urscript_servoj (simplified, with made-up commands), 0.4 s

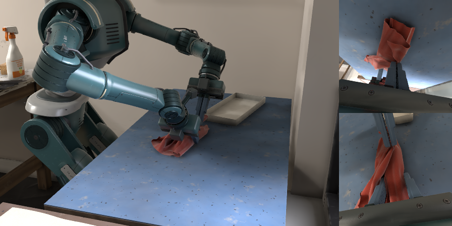R joints 61 75 -89 112 -65 37 -62, 398 -218 19, 18 68 -71, 96 -26 -1, 39. L joints 70 7 -82 80 92 -62 -38, 425 -149 62, -15 -57 -81, 97 -24 -1, 2. Torso joints 317. Base. Camera 502 -1341 475, -13 94 -32, 99 15 1
right: servoj([1.0600, 1.3095, -1.5496, 1.9511, -1.1403, 0.6394, -1.0850])
right: rq_move(164)
left: servoj([1.2264, 0.1246, -1.4377, 1.3958, 1.6006, -1.0790, -0.6596])
left: rq_move(251)
set_torso([0.317])
set_base([0.000, 0.000, 0.0000])

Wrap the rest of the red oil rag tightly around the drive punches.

right: servoj([1.0598, 1.3092, -1.5498, 1.9511, -1.1405, 0.6379, -1.0847])
right: rq_move(172)
left: servoj([1.2026, 0.0280, -1.4305, 1.2023, 1.6128, -1.0758, -0.7703])
left: rq_move(255)
set_base([0.000, 0.000, -0.0002])
